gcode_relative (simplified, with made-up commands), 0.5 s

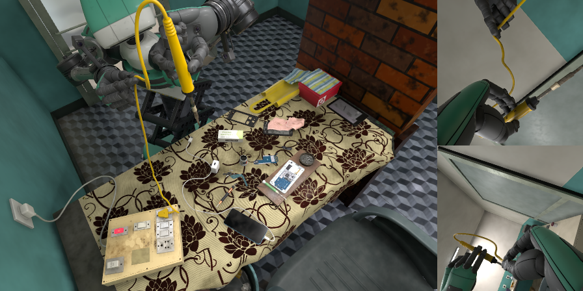R 501 387 582, -16 91 39, 98 17 1, 0, tips 16 41 124, 17 51 126, 7 45 63, -10 43 56, -22 42 51. L 518 531 668, 86 50 11, -51 86 1, 14, tips 14 -31 124, 24 -60 125, 6 -61 125, -10 -43 56, -22 -42 50. Camera 799 755 937, -50 -30 -81, -44 90 -7

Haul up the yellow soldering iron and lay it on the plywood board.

T1 G91 G1 X0.0 Y-0.1 Z0.0 A0.0 B0.0 C0.0 S21.5
T1 M100 (thumb) -2.4 -42.9 8.8
T1 M100 (index) -5.9 44.8 9.1
T1 M100 (middle) 0.0 -0.8 7.1
T1 M100 (ring) 0.2 -4.1 8.5
T1 M100 (little) 0.1 -2.2 6.5
T2 G91 G1 X0.0 Y-0.1 Z0.0 A0.0 B0.0 C0.0 S0.0
T2 M100 (thumb) 1.4 0.0 -0.1
